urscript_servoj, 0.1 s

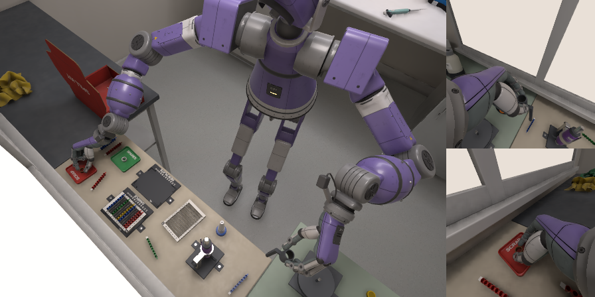R joints 39 65 -48 78 3 -39 148, 522 -536 821, 65 12 -75, 18 -98 0, 9, tips 16 30 124, 16 63 125, 7 45 64, -10 43 57. L joints 50 55 -21 122 41 -71 87, 541 224 1078, 36 -55 -75, -84 -54 0, 20, tips 16 -29 125, 21 -65 125, 4 -64 125, -12 -60 122. Torso joints 476. Base. Camera 751 128 1737, -51 -22 -83, -45 89 4
servoj([0.6862, 1.1288, -0.8325, 1.3595, 0.0482, -0.6823, 2.5853]) # right
rq_move(232) # right
set_thumb([0.016, 0.030, 0.124]) # right
set_index([0.016, 0.063, 0.125]) # right
set_middle([0.007, 0.045, 0.064]) # right
set_ring([-0.010, 0.043, 0.057]) # right
servoj([0.8701, 0.9616, -0.3613, 2.1292, 0.7214, -1.2337, 1.5261]) # left
rq_move(201) # left
set_thumb([0.016, -0.029, 0.125]) # left
set_index([0.021, -0.065, 0.125]) # left
set_middle([0.004, -0.064, 0.125]) # left
set_ring([-0.012, -0.060, 0.122]) # left
set_torso([0.476])
set_base([0.000, 0.000, 0.0000])

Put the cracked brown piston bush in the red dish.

servoj([0.6905, 1.1939, -0.8231, 1.4518, 0.1202, -0.7325, 2.5461]) # right
rq_move(219) # right
set_thumb([0.016, 0.026, 0.124]) # right
set_index([0.016, 0.067, 0.125]) # right
set_middle([0.007, 0.045, 0.065]) # right
set_ring([-0.010, 0.042, 0.059]) # right
rq_move(240) # left
set_thumb([0.017, -0.038, 0.122]) # left
set_index([0.020, -0.059, 0.123]) # left
set_middle([0.004, -0.062, 0.124]) # left
